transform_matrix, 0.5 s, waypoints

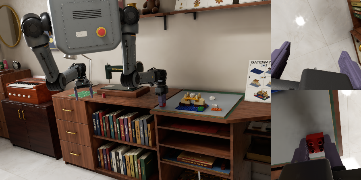R 234 -507 802, 0 0 -100, -55 84 0, 30. L 463 -11 889, 0 0 -100, 0 -100 0, 94. Base. Camera -1371 257 1367, 91 -33 -25, -36 -93 -9
right matrix: -0.835 -0.550 0.000 0.234 -0.550 0.835 -0.002 -0.507 0.001 -0.001 -1.000 0.802; gripper: 0.030
left matrix: 1.000 0.000 0.000 0.463 0.000 -1.000 0.000 -0.011 0.000 0.000 -1.000 0.889; gripper: 0.094
base: 0.000 0.000 0.000

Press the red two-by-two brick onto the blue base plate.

right matrix: -0.820 -0.572 0.002 0.160 -0.572 0.820 -0.001 -0.569 -0.001 -0.002 -1.000 0.815; gripper: 0.000
left matrix: 1.000 0.000 0.000 0.463 0.000 -1.000 0.000 -0.012 0.000 0.000 -1.000 0.889
